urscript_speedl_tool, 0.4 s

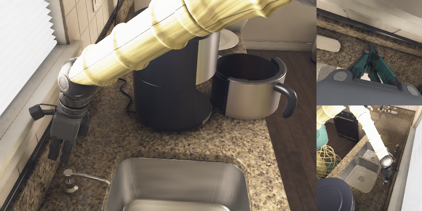R -239 570 608, -34 94 3, 9 0 100, 0. Camera 900, 0 57 82, 100 0 0

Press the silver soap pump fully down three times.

speedl(in_tool([-0.020, 0.000, 0.084, 0.00, 0.00, 0.00]), a=5)
rq_move(254)
